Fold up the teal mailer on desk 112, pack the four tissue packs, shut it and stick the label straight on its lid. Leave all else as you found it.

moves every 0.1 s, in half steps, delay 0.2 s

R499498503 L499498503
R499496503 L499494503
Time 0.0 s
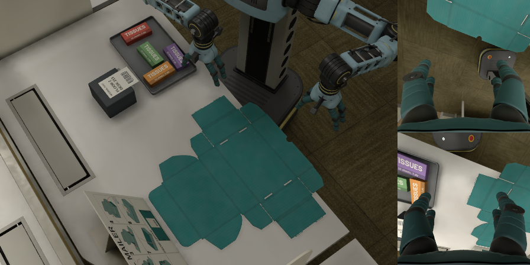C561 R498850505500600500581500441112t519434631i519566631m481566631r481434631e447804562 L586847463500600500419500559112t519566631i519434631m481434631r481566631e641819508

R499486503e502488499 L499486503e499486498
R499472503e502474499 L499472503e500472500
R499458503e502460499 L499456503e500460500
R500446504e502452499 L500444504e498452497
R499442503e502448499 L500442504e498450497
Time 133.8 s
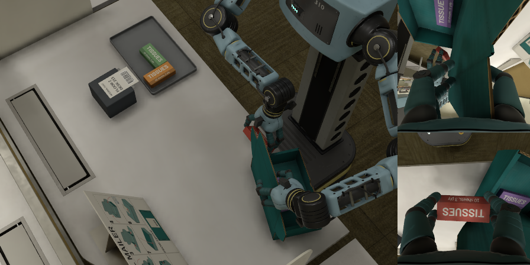C561 R543863451488599492554500416076t519451633i519544634m481556632r481441631e510812521 L543834398464571561415502448030t519523631i519477631m481476631r481523631e628799405

hold
hold
hold
hold
hold
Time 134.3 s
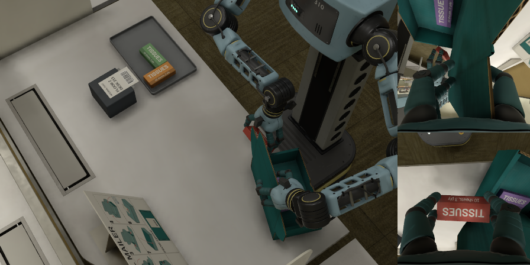C561 R543863451488599492554500416076t519451633i519544634m481556632r481441631e510812521 L543834398464570561415502448030t519523631i519477631m481476631r481523631e628799405

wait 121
R480496537500496500500 L501496502t500495500i500505500m500504500r500496500
R462492570500492500500 L503494501i500506500r500495500
R440492596500492500500 L502492499t500495500i500506500m500504500
R424498605 L503492501t500495500i500506500m500504500r500495500
R414506604503498501500 L503494498t500495500i500506500m500505500r500495500
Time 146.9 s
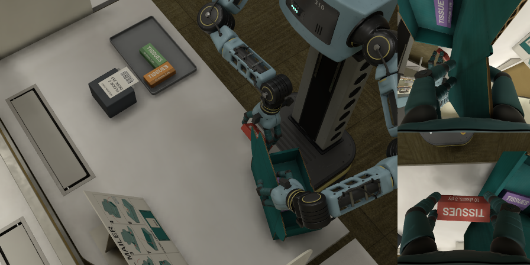C561 R541863455488599492556499417076t519451633i519544634m481557632r481441631e506812525 L543834398464570561415502448023t519519631i519480631m481479631r481520631e628799405

R410510604 L503494498t500495500i500506500
R407512604e446482619 L503496498t500495500i500506500m500505500r500495500
R408514605 Lt500495500i500506500m500499500r500495500
R410522604 L502498503t500495500i500506500m500499500
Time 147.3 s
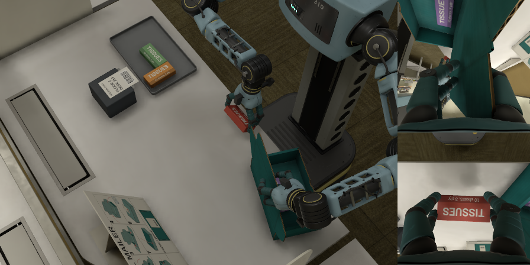C561 R527863473489599491558499419076t519451633i519544634m481557632r481441631e494813543 L544833397464571561415502448011t519514631i519487631m481483631r481515631e628799405

R412530601 Lt499500500i500506500r500495500
R415544597 Lt500501500i500501500r500495500
R424554589 Lr500495500
R448552562 Lt500498499i500504498m500502499r500499499
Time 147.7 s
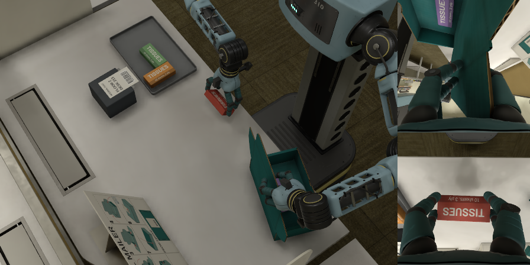C561 R512867490489599491558500419076t519451633i519544634m481557632r481441631e488809565 L544833397464570561415502448001t519510632i519492632m481482631r481510631e628799405

R473544534 Lt500494498i500509497m500507498r500496498
R491536512 Lt500491496i500514494m500512496r500492495
R499532505 Lt500490496i500515493m500512496r500490495
R499522503
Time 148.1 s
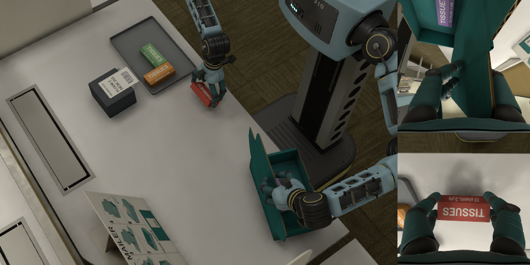C561 R501876502489599492558500419076t519451633i519544634m481557632r481441631e488807579 L544833397464571561415502448000t518510631i519493632m481484631r481506630e628799405

Lm500508497r500493497
R502506503 Lt500491496
hold
hold
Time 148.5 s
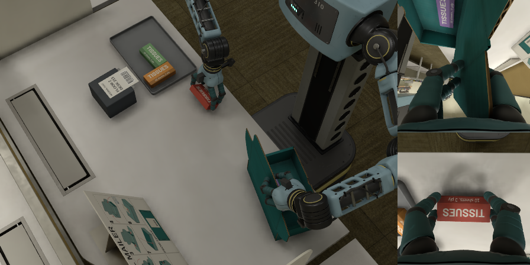C561 R501880502488599492558501419076t519451633i519544634m481557632r481441631e489809579 L544833397464571561415502448000t519509631i519495631m481488630r481503629e628799405

hold
R499500503
L499498503
hold
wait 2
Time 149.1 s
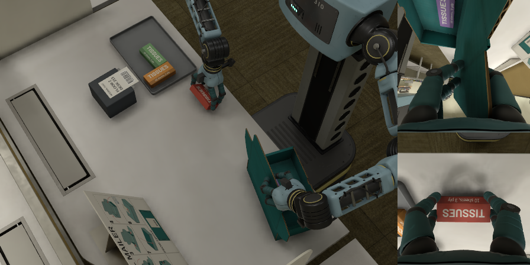C561 R501880502488599492558501419076t519451633i519544634m481557632r481441631e489809579 L544833397464571561415502448000t518509631i519495631m481487630r481503629e628799405

R501504502t500498500i500502500m500488502r500513503 L494498513500498500500
R501508502t500492500i500510500m500497502r500505503 L487498521500494500500
Rt500486499i500519498m500506500r500496501 L481498531500492500500
Rt500486498i500521496m500508499r500493499 L477496536500490500500
Rt500488498i500518496m500508499r500494499 L473496541501488502500
